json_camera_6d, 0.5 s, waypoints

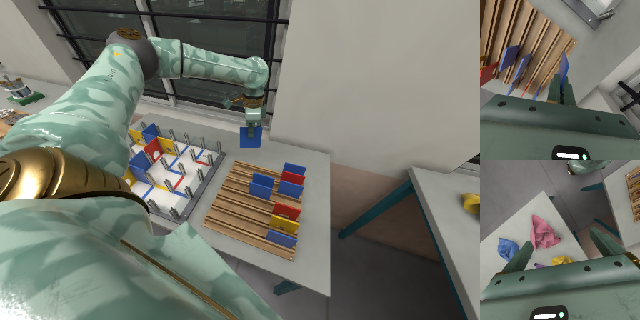R 530 159 34, 0 67 74, -76 -48 44, 110. L 41 -100 616, 0 67 74, -1 -74 67, 3. Base. Head 41 48. Camera 593, 0 -67 -74
{"right": {"position": [0.530, 0.159, 0.034], "rotation": [-0.651, 0.559, -0.514, -0.759, -0.482, 0.438], "gripper": 0.110}, "left": {"position": [0.041, -0.100, 0.616], "rotation": [-1.000, 0.006, -0.007, -0.009, -0.738, 0.674], "gripper": 0.003}, "base": [0.000, 0.000, 0.000], "head": [0.708, 0.831]}

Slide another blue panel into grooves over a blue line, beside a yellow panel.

{"right": {"position": [0.530, 0.159, 0.034], "rotation": [-0.651, 0.559, -0.513, -0.759, -0.482, 0.438], "gripper": 0.110}, "left": {"position": [-0.134, -0.145, 0.657], "rotation": [-0.823, 0.419, -0.384, -0.568, -0.607, 0.556], "gripper": 0.000}, "base": [0.000, 0.000, 0.000], "head": [0.707, 0.831]}
